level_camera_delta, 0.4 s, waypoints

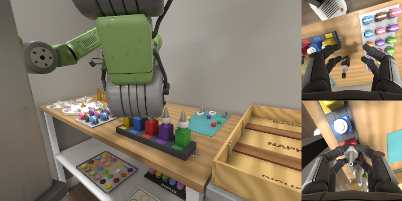R -4 200 569, 0 100 0, 84 0 54, 12, tips 19 -14 146, 18 14 146, -18 10 145, -18 -12 145. L -192 125 733, 0 100 0, -58 0 81, 52, tips 19 34 146, 18 -34 146, -18 -34 146, -18 34 146. Base. Camera 1170, -1 25 97, 100 4 0

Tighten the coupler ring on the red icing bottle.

R500498500500499500502t500498501i500502501m500502501r500499500 L500500500500500500501t500501500i500500500m500500500r500501500 B500500500
